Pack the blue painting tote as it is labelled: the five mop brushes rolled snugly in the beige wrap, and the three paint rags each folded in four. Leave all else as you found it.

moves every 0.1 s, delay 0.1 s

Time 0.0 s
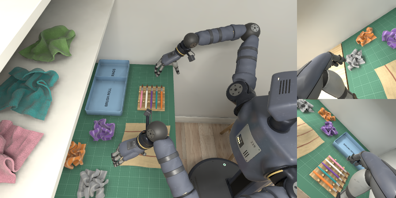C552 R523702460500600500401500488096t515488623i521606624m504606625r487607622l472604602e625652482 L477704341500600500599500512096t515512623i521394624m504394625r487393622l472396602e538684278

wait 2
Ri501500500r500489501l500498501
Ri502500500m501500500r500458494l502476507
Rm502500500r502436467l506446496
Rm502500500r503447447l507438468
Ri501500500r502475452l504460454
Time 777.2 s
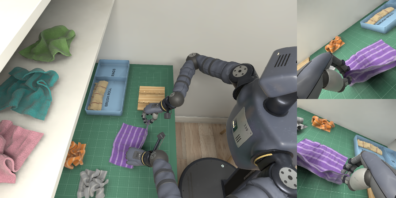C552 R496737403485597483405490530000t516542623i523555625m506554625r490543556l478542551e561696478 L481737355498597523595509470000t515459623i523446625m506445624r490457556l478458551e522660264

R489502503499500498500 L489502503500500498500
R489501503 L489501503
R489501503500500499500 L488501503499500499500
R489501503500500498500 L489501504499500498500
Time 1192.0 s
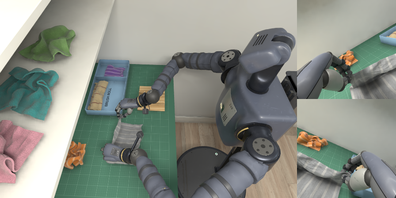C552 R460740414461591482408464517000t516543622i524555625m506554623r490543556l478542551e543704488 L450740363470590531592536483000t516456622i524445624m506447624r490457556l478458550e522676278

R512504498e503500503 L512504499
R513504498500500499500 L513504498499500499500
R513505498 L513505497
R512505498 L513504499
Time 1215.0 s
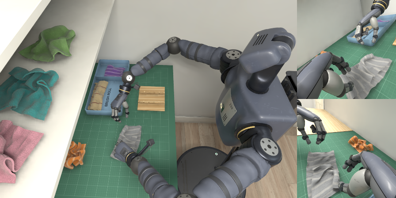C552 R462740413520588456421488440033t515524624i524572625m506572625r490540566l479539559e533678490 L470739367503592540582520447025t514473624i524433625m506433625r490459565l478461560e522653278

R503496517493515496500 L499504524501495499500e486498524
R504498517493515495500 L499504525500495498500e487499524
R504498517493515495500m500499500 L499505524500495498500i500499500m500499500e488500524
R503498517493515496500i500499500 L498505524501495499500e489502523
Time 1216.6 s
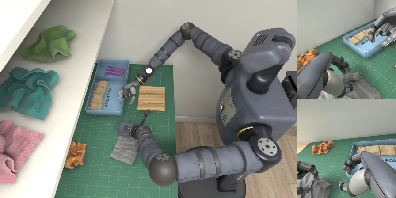C552 R465736436489564424401500514029t515525624i524569625m506569625r491540566l479539559e552667508 L468746400501590543594514469027t515475624i524432625m506432625r490459565l478461560e508660310

hold
hold
L501499499
hold
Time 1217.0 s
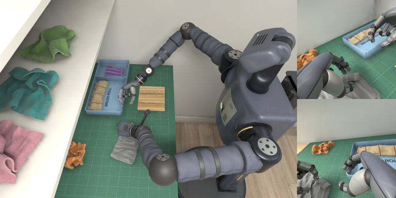C552 R465736436489564424401500514029t515525624i524569625m506569625r491540566l479539559e552667508 L468746401501590543594514469027t515475624i524432625m506432625r490459565l478461560e508660310

hold
hold
L498504503499501501500t500503500i500497500m500497500
L496509506498503501500t500505500i500495500m500495500
L495512507498504501500i500495500
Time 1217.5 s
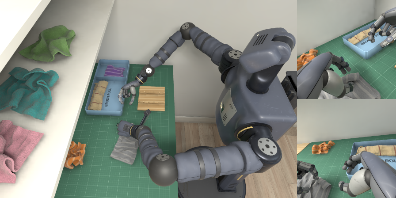C552 R465736436489564424401500514029t515525624i524569625m506569625r491540566l479539559e552667508 L468746401500591542594514469028t515475624i524432625m506432625r490459565l478461560e508660310

L494511507498504502500t500504500i500496500m500496500
L495511507498504502500t500504500i500496500m500496500
L496511506498504501500t500504500i500496500m500496500
L496510505498503501500t500504500m500497500
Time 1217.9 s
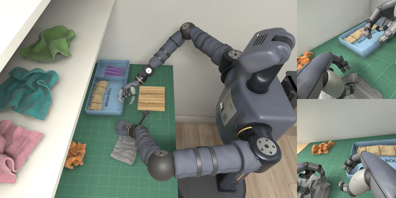C552 R465736436489564424401500514029t515525624i524569625m506569625r491540566l479539559e552667508 L465752404501592539591515462039t515480624i524426625m506426625r490459565l478461560e507663315

L497509504499502502500e500513502
L499508502500501503500e501518495
L500506500501500503500e502518491
L500505499
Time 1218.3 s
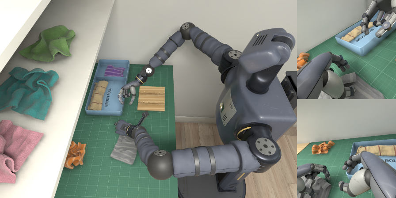C552 R465736436489564424401500514029t515525624i524569625m506569625r491540566l479539559e552667508 L464756406500593538590517459046t515484624i524423625m506423625r490459565l478461560e507668316

R501500500 L500506500501500502500t500499500
L499503501502500503500t501493500i500503500m500503500l500500499
L499502500502500504500t500497500l501500500
L498500500502500504500t500493500i500504500m500503500
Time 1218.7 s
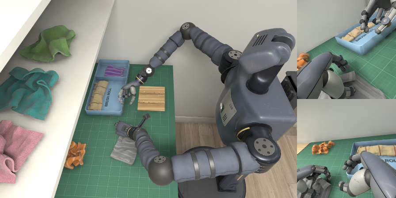C552 R466736436489564424401500514029t515525624i524569625m506569625r491540566l479539559e552667508 L464758406497592539589521459044t515483624i524423625m506423625r490459565l478461560e508674314

L499500501501500503500t501483497i499509499m500508498r500500498l500500498
L498499501501499502500t500499500i500501500m500501500r500500501l500500501
L498499501t501491498i500506499m500506499r500500499l500500499
L498498501t499505501i501501500m500501501r500500502l500500501
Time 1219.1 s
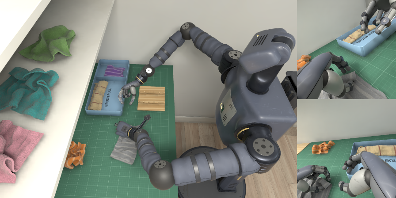C552 R466736436489564424401500514029t515525624i524569625m506569625r491540566l479539559e552667508 L463758406492591541588526460025t516470623i523431625m506430624r490459565l479461558e508678312

L499498501500500499500t500496500i500503500m500502500r499500500l500500499
L499498501t501486496i499508498m500507498r500500498l500500498
L498498501499500499500t500500501i499500500m500501500r500501500l500500501
Lt501488497i499507499m500508498r500500499l500500499
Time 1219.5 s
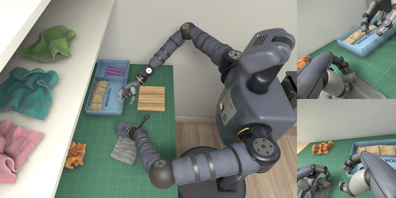C552 R466736436489564424401500514029t515525624i524569625m506569625r491540566l479539559e552667508 L462757407493591541588525461020t516469623i523433625m506432624r490459565l479461558e508677312

Lt499509503i501498502m500499502r500500502l500500502
Lt500499500i500501500m500501500r500499500l501500500
Lt499510503i501497501m500497502r500500501l501500501
hold
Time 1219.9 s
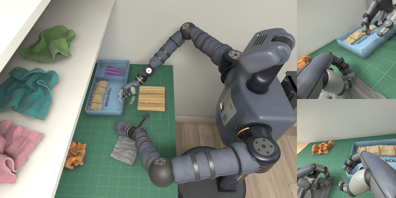C552 R466736436489564424401500514029t515525624i524569625m506569625r491540566l479539559e552667508 L462757407493591540589524460016t516467623i523436625m506436624r490460565l478461559e508676313

L500500500500500499500
L500501500498500497500t500502500
L500502501496501494500
L501502501495501493500e496482518
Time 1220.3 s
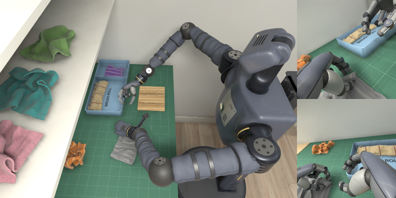C552 R466736436489564424401500514029t515525624i524569625m506569625r491540566l479539559e552667508 L462757407495592539589522460023t515473625i524434625m506434625r490460566l479461559e508674314

L500502501495500493500
L500503501495500493500e498481521
L499502500495500494500e498484519
L500500500497500496500
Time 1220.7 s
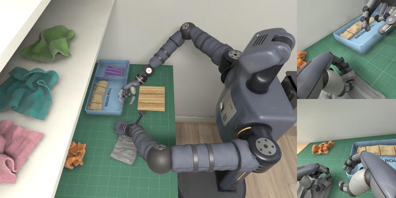C552 R466736436489564424401500514029t515525624i524569625m506569625r491540566l479539559e552667508 L462759407505594533590509458023t515473624i524434625m506434625r490460566l479461559e506666323

hold
hold
Lt500499500i500501500m500501500
Lt500495500i500505500m500505500
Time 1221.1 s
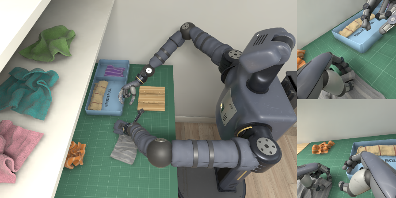C552 R466736436489564424401500514029t515525624i524569625m506569625r491540566l479539559e552667508 L463759407509595530591505458023t515473624i524434625m506434625r490460566l479461559e506664325

hold
Lt500495500i500505500m500505500
Lt500496500i500505500m500505500
Lt500496500i500505500m500505500
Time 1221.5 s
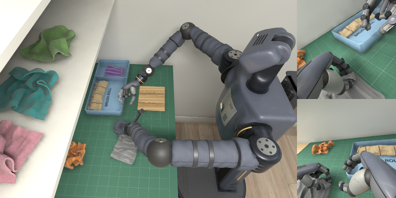C552 R466736436489564424401500514029t515525624i524569625m506569625r491540566l479539559e552667508 L463759407509595530591505458014t515468624i524439625m506439625r490460566l479461559e506664325

Lt500496500i500505500m500505500
Lt500495500i500506500m500506500
Lt500495500i500505500m500506500
Lt500495500i500505500m500506500
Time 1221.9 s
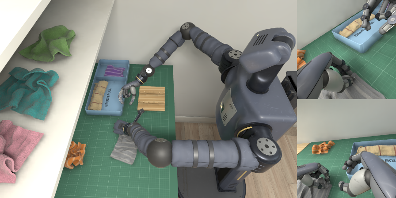C552 R466736436489564424401500514029t515525624i524569625m506569625r491540566l479539559e552667508 L463758407508595530591505458003t515464625i524445626m506445626r490460566l479461559e506664325

Lt500494500i500506499m500506500
Lt500495499i499504499m500502499
Lt500489497i498505498m499505497
L500501500t500484495i497507498m499508496r500500497l500500498
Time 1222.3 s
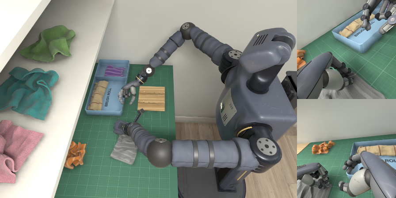C552 R466736436489564424401500514029t515525624i524569625m506569625r491540566l479539559e552667508 L463758407509595530591505458000t516464626i525449626m507449627r490460566l479461559e506663325

Lt501483495i498507498
Lr500500497l501500497
Lr500500497l501499497
Lr500500497
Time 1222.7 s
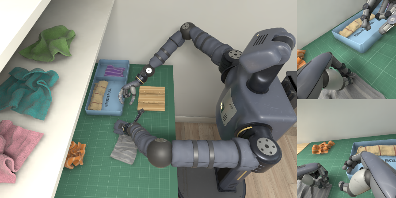C552 R466736436489564424401500514029t515525624i524569625m506569625r491540566l479539559e552667508 L463758407509595530591505458000t515464626i524450626m507449627r490460563l479461557e506664325

Lr500500497l500500498
Lr500500497l500500498
Ll500500498
Lr500499497l500499498
L500499500l500499498
